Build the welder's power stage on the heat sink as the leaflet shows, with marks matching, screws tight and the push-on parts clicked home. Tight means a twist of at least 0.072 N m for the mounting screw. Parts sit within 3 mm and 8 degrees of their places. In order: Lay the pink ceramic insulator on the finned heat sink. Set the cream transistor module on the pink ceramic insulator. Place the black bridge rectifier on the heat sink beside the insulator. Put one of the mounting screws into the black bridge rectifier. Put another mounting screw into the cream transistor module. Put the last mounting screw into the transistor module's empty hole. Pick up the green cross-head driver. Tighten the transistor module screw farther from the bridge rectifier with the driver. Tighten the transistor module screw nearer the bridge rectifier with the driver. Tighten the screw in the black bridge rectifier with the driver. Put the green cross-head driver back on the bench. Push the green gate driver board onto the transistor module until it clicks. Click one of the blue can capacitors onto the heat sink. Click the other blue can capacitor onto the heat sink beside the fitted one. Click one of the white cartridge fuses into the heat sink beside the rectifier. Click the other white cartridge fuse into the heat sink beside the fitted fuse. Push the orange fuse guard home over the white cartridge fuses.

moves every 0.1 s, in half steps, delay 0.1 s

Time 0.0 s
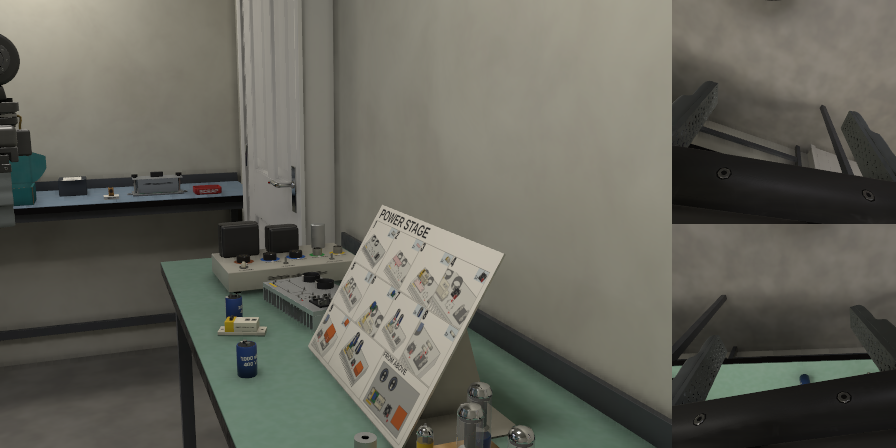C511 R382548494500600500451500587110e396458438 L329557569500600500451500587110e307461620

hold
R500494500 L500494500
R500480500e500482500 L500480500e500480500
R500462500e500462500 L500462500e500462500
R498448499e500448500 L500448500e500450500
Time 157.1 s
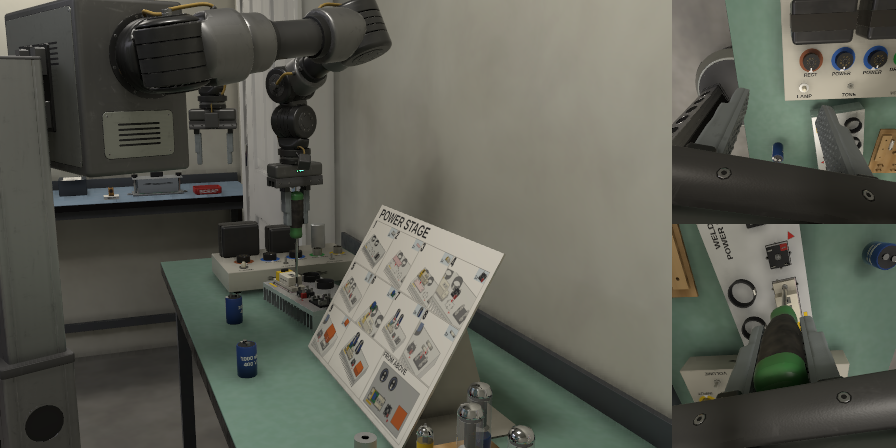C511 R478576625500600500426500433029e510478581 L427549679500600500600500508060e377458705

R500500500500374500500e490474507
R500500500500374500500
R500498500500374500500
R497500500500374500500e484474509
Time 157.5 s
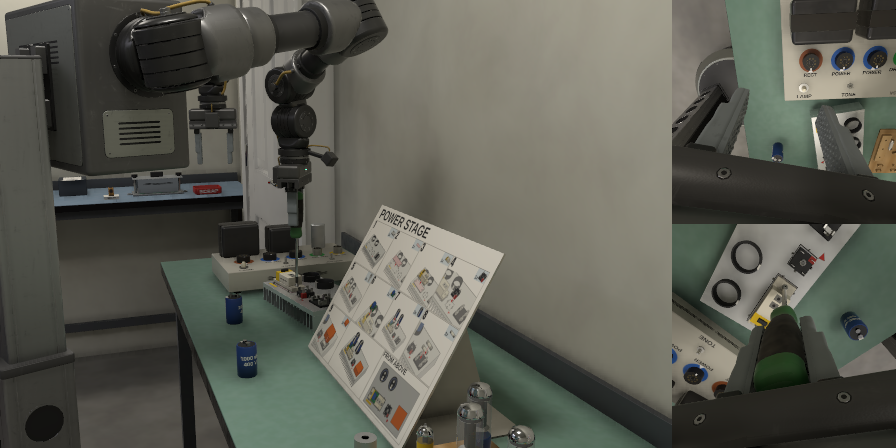C511 R478576625500600500500500400029e508474583 L427549679500600500600500508060e377458706

R499498501501374499500
R499500499501374499500
R500498497500374500500e483470508
R499500496500374500500
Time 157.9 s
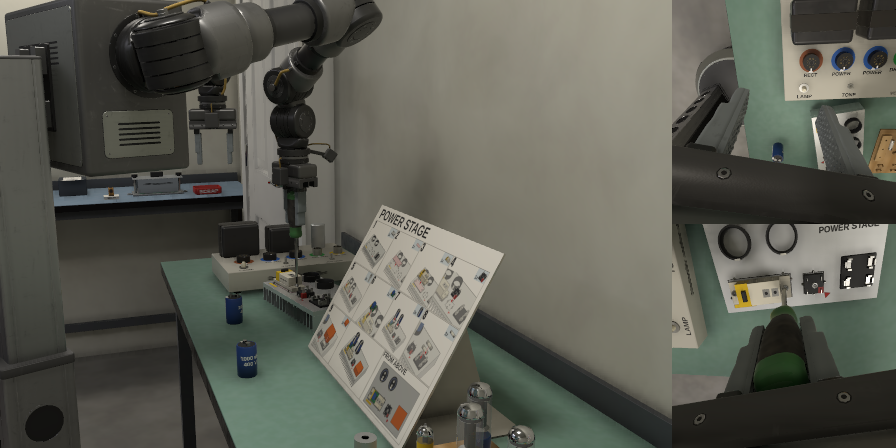C511 R478576625500600500574500432029e505468584 L427549679500600500600500508060e377458706

R499498499500374500500
R499498499500374500500
R500498500500374500500e491488502
R500500500500374500500e496496501
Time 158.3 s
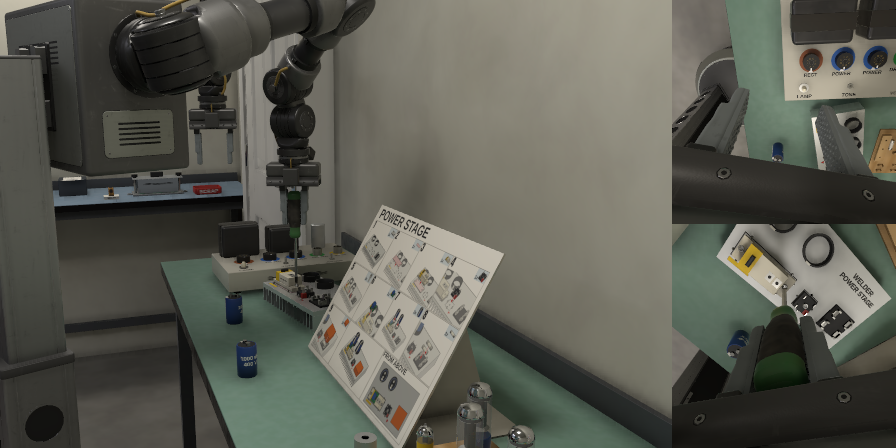C511 R478576625500600500600500510029e502464585 L427549679500600500600500508060e377458706

R501500499500376500500e503502497
R501498499500374500500
R500500497500374500500e504504499
R499500499500378500500
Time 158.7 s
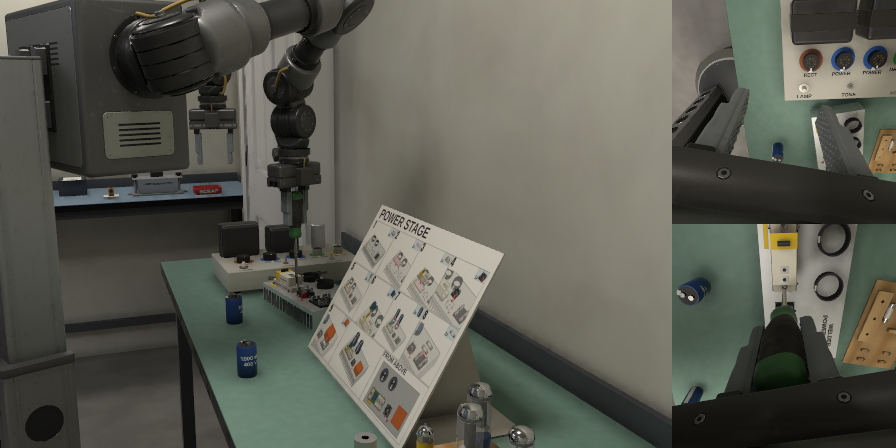C511 R478576624500600500560500580029e502464585 L427549679500600500600500508060e377458705

R500506500500400500500e503508500
R503510500500436500500e507518499
R500510500500508500500e517532495
R499506499500574500500
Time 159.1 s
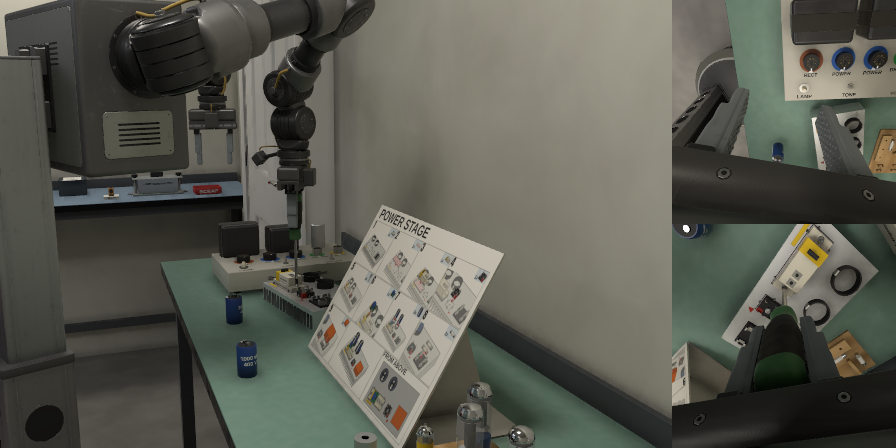C511 R478577624500600500518500598029e503466585 L427549679500600500600500508060e377458705

R499506499500614500500
R500506500501624501500
R500506500501626501500
R500506500500626500500
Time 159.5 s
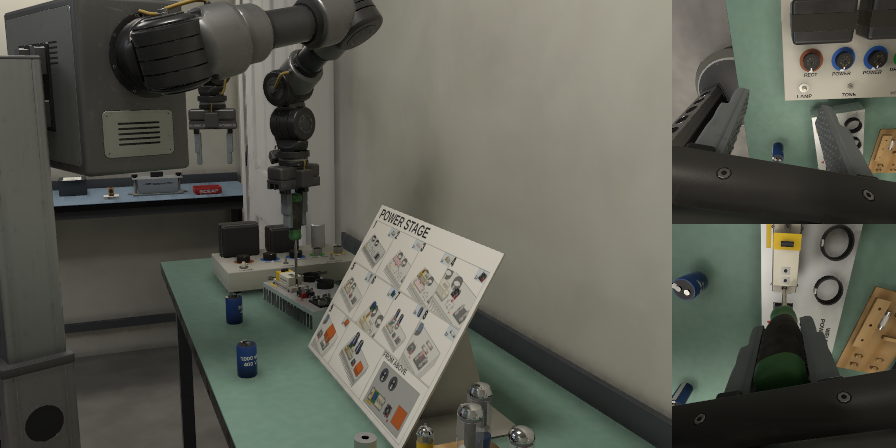C511 R478577625500600500577500563029e506471584 L427549679500600500600500508060e377458706

R500506500500626500500e512528495
R500506500501628501500
R500506500501628501500
R501506501501626501500e509528495
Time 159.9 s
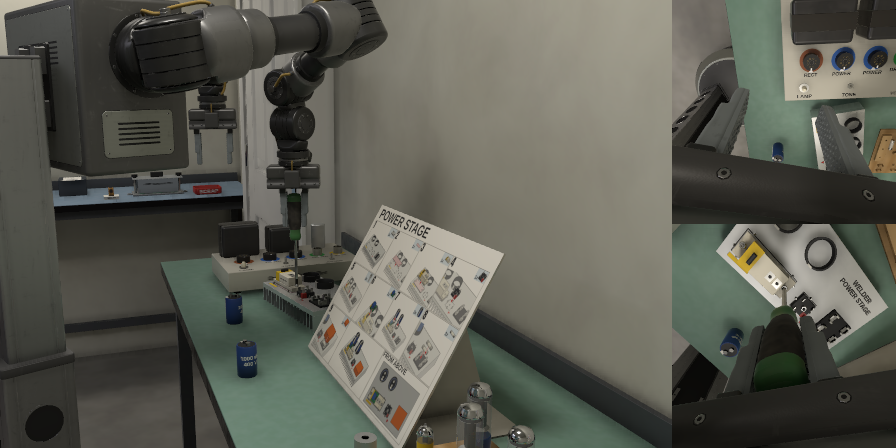C511 R478577625501600500597499476029e510478582 L427549679500600500600500508060e377458706

R501506501501626501500e507516496
R501506501500626500500
R501506501500628500500
R501506501500626500500
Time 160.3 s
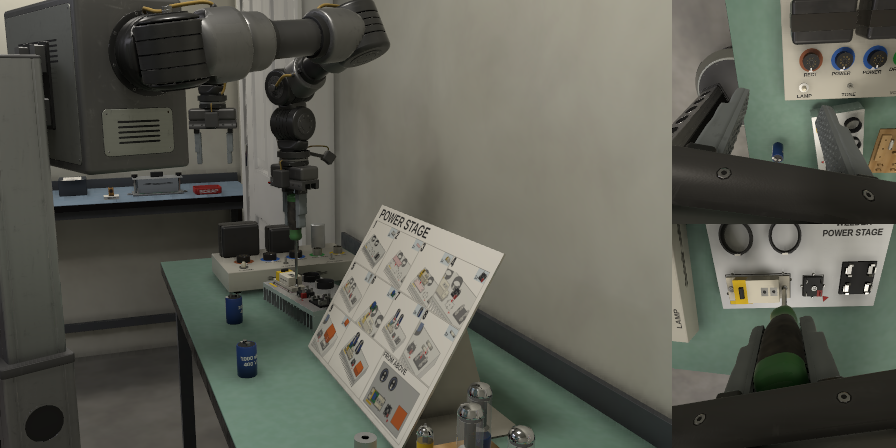C511 R478577625500600500549499413029e511481582 L427549679500600500600500508060e377457706

R501506499501626501500e509518492
R501506499503628500500e499502499
R501506499503628500500
R500506500500626500500e499504501
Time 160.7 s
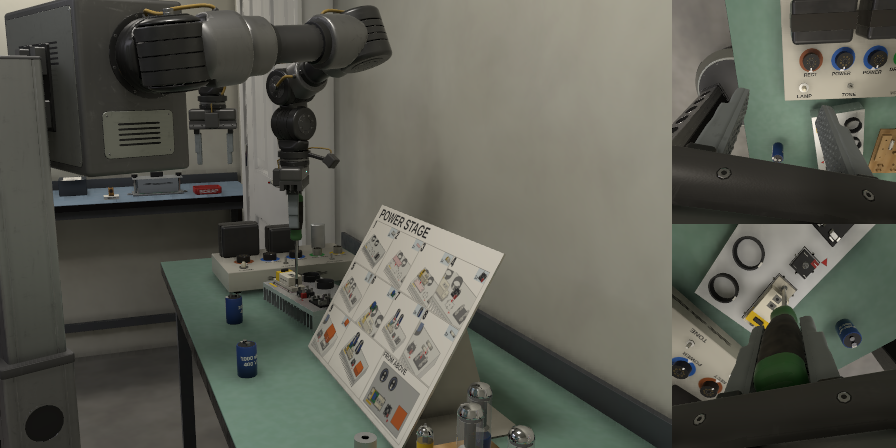C511 R478577625500600500468500405029e511483581 L427549679500600500600500508060e376458705

R503506500500626500500e503502500
R503506500500626500500
R501506499500628500500e500500500
R501506499500626500500e503500497
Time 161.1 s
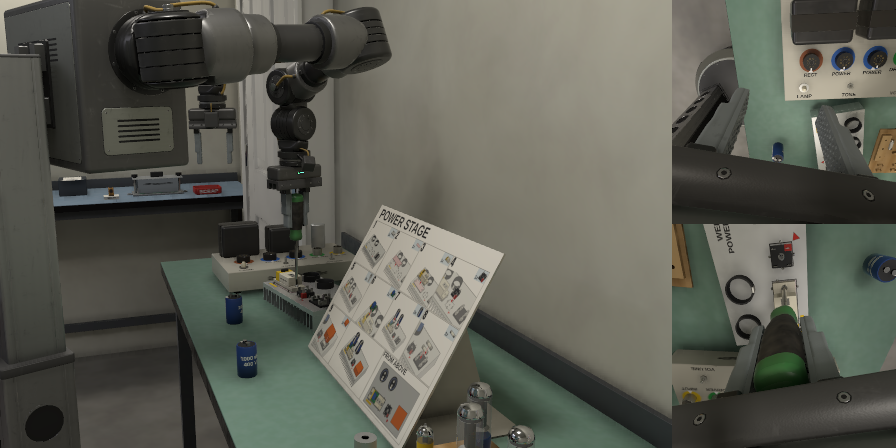C511 R478577625500600500414500449029e512483581 L427549679500600500600500508060e377457706

R501506499501626499500
R500506497501618499500
R501506499500582500500
R501506499501538501500
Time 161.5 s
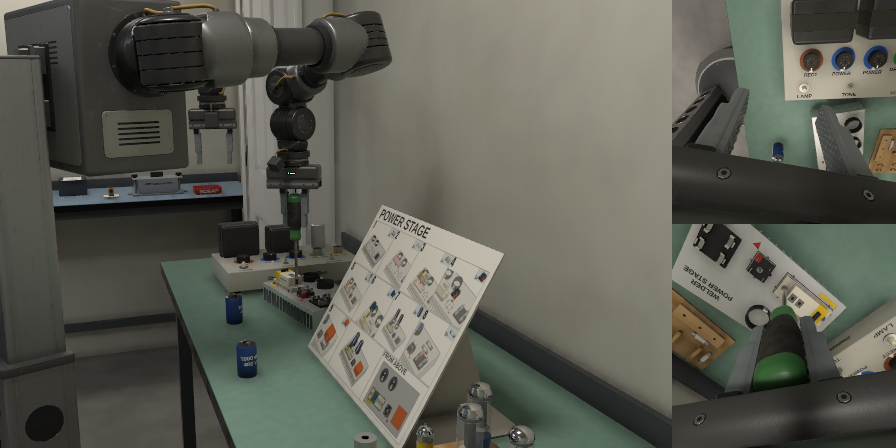C511 R478577624500600500404500529029e512486580 L427549679500600500600500508060e377458706

hold
hold
hold
R500498500500482500500e499490501
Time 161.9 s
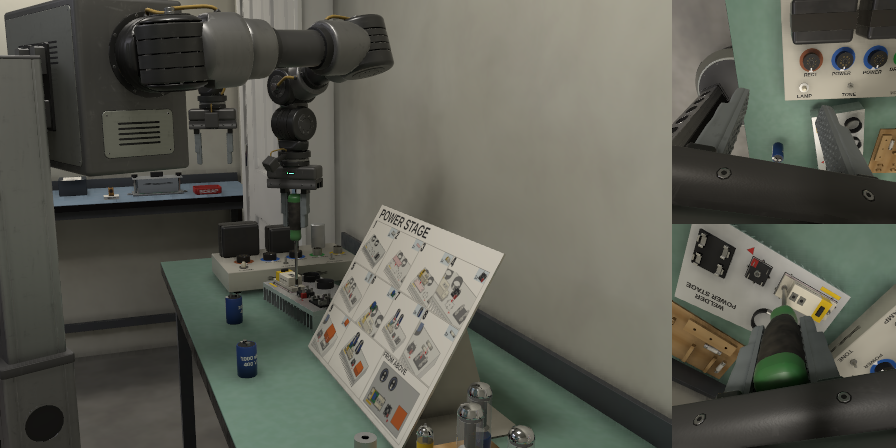C511 R478577624500600500405500533029e513486580 L427549679500600500600500508060e377458706

R501492501500458500500
R501490501500424500500
R500494500500396500500e488470508
R499498499499380499500
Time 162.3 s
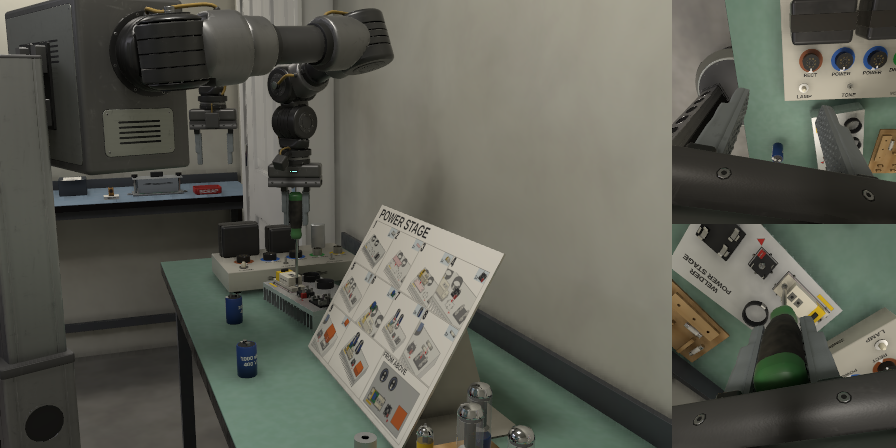C511 R479576625500600500400500499029e512484580 L427549679500600500600500508060e377458706

R499498501501376499500
R499498501500376500500
R499498501500374500500e490474507
R500500500500374500500
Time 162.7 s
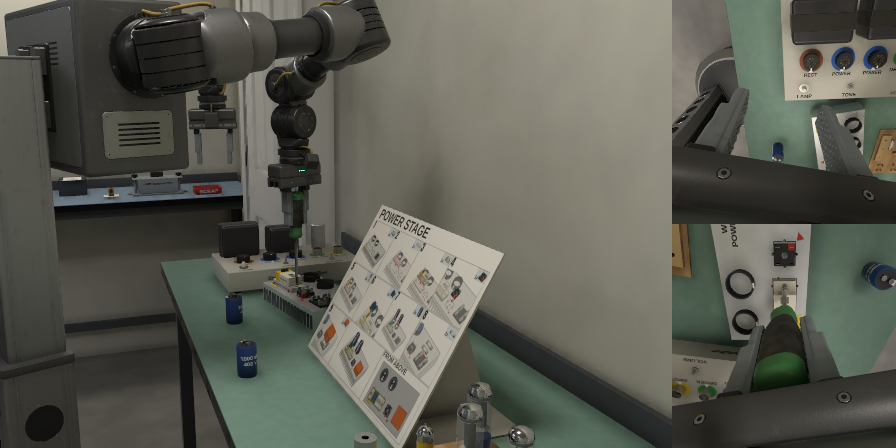C511 R478576625500600500441500419029e510477582 L427549679500600500600500508060e377458705

R500498500500374500500
R499500499500374500500e485472508
R497498500501374499500
R497498500501374499500
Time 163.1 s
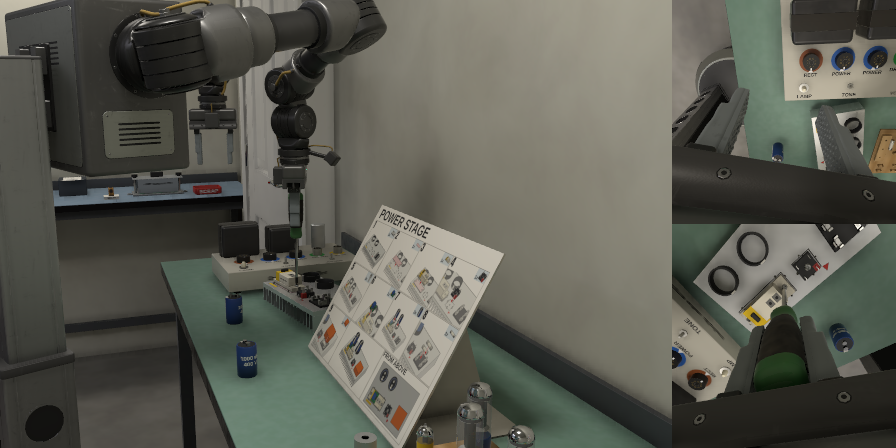C511 R478576625500600500520500402029e507472583 L427549679500600500600500508060e377458705

R497498500500374500500e484474509
R500500497500374500500
R501500499500374500500
R499500499500374500500e477470510
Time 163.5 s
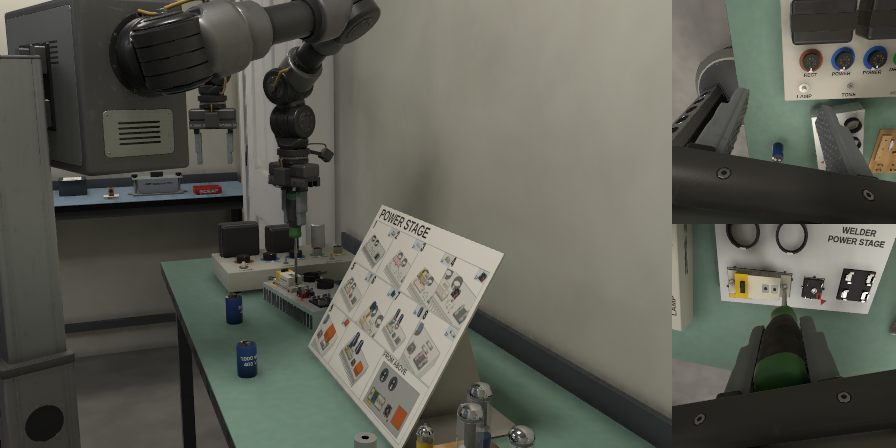C511 R478576625500600500586500449029e505467585 L427549679500600500600500508060e377458706

R499498499500374500500e478474509
R499498499500374500500e490488504
R500498500500374500500e500500500
R501500499500374500500e506506497
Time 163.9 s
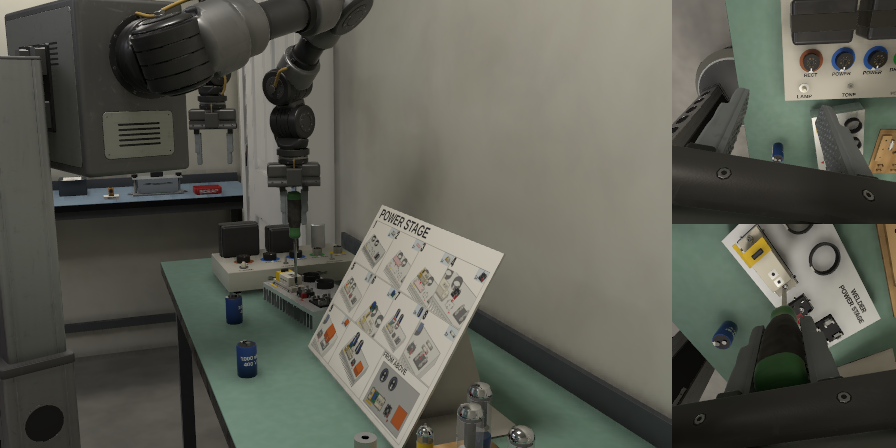C511 R478576625500600500598500520029e502464586 L427549679500600500600500508060e377458705

R503500497500376500500
R501500499500376500500e501500499
R501500499500378500500
R499506499500402500500e503508500
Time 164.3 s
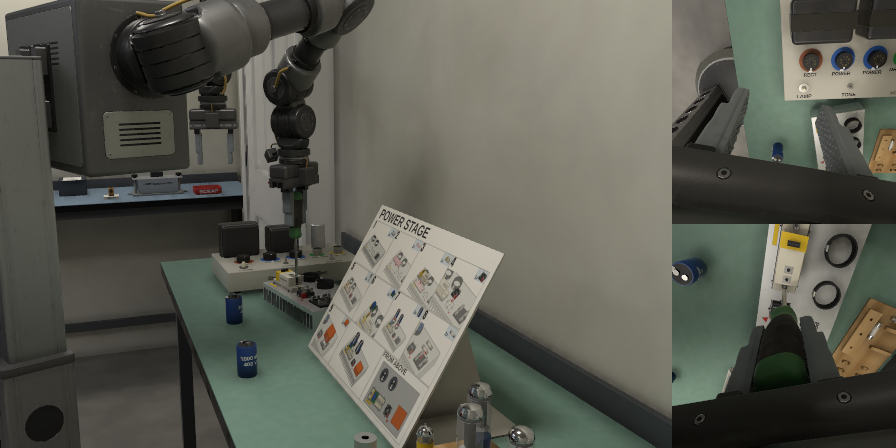C511 R478576624500600500543500590029e502464586 L427549679500600500600500508060e377458705

R500510500500436500500e511522498
R500510500500510500500
R500506500500580500500
R499506499500622500500
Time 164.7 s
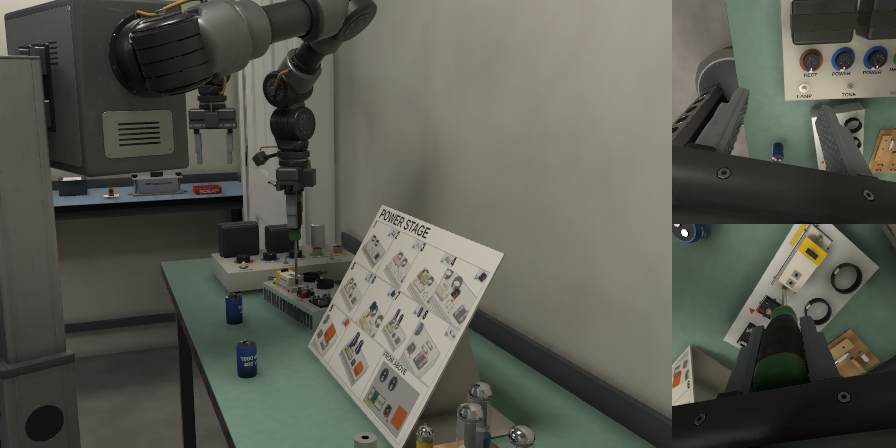C511 R478577625500600500538500592029e504468585 L427549679500600500600500508060e377458706

R500506500501634501500
R500506500501634501500
R500506500501634501500
R500506500500636500500e513530494
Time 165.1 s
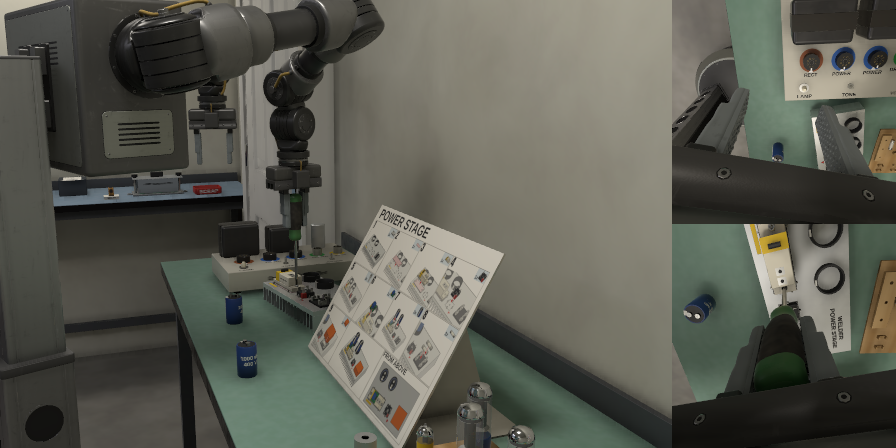C511 R478577625501600500595500530029e508474583 L427549679500600500600500508060e377458706

R500506500501636501500
R500506500500636500500
R500506500500636500500e506518497
R501506501501636501500
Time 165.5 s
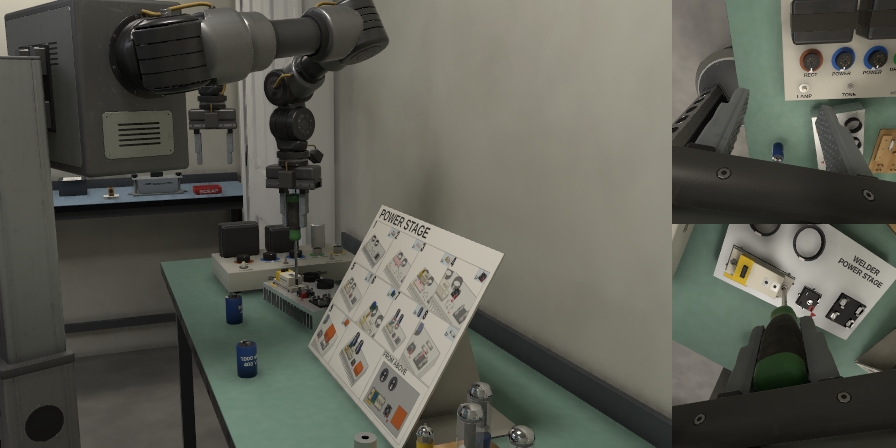C511 R478577625501600500584499445029e510479582 L427549679500600500600500508060e377458705

R501506501501636501500
R501506501501636501500
R501506501501636501500e504522496
R500506500501634501500e501504499
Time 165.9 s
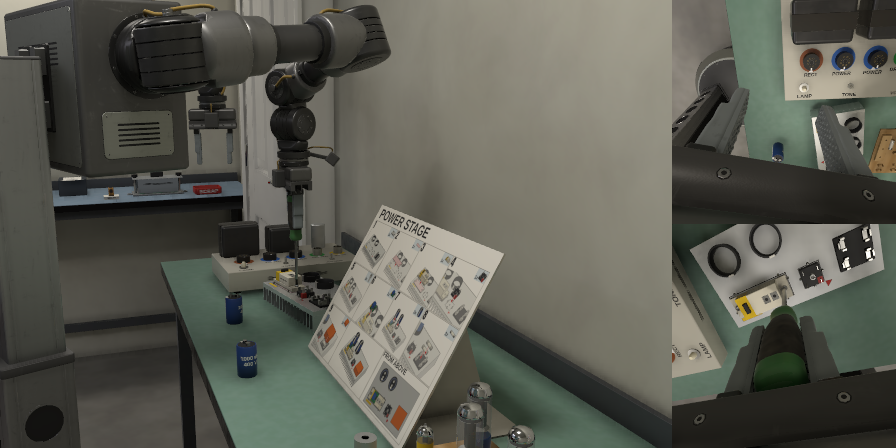C511 R478577625500600500522500402029e511482581 L427549679500600500600500508060e377458705

R500506500500636500500
R500506500501636499500e504502499
R501506499501636501500e503502497
R501506499501634501500
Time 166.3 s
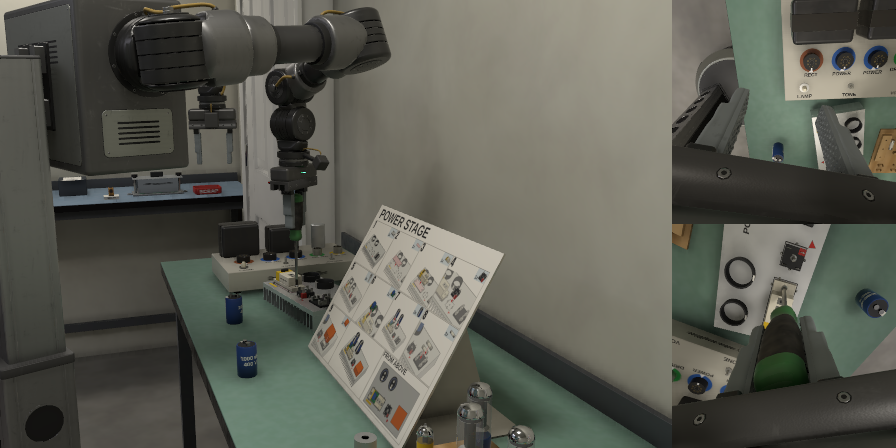C511 R478577625501600500439500421029e511483581 L427549679500600500600500508060e377458706

R501506499501628501500e499502499
R501506499500588500500
R501506501500542500500
R500506500
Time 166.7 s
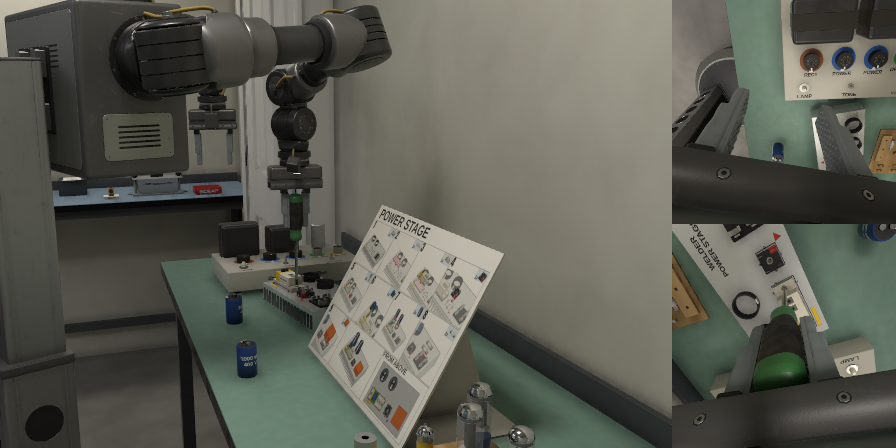C511 R478577625500600500402500478029e511482581 L427549679500600500600500508060e376458705

hold
hold
R501502499501490501500
R501496499500474500500
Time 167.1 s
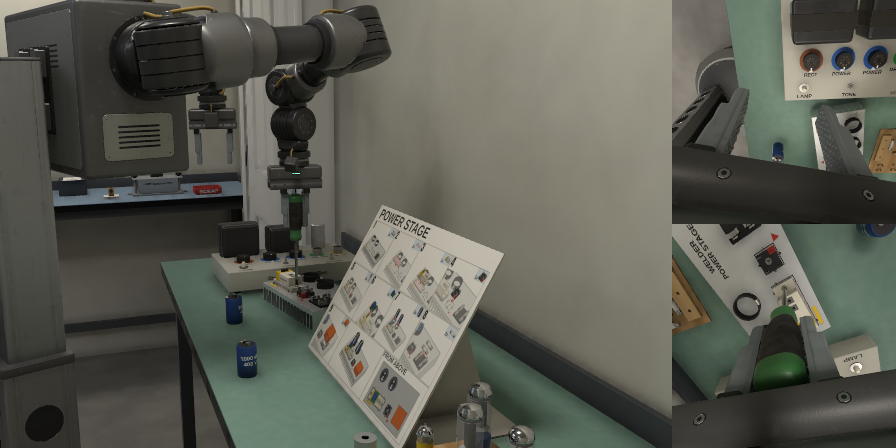C511 R478577625500600500403500477029e511482581 L427549679500600500600500508060e376458705

R500486500500458500500
R500476500500448500500
R499474499501428499500
R502478496501408499500e494460497
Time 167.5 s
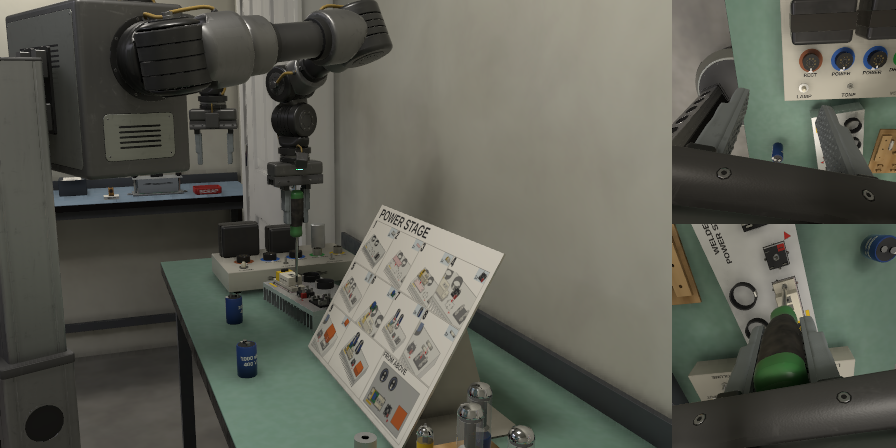C511 R478574625500600500416500445029e511478580 L427549679500600500600500508060e376458705

R502482493500390500500
R503482494500380500500
R503484494500376500500
R505486490499376499500e492462497
